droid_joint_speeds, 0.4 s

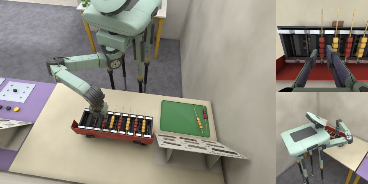R joints 41 105 -74 116 -69 98 -118, 615 137 181, 0 0 -100, -28 96 0, 26. Torso joints 605. Base. Camera 864 457 985, -52 -21 -83, -40 92 2

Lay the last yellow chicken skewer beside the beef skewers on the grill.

[0.00, 0.00, 0.00, 0.00, 0.00, 0.00, 0.00, 0.79, 0.000, -0.028, 0.048, -0.004]
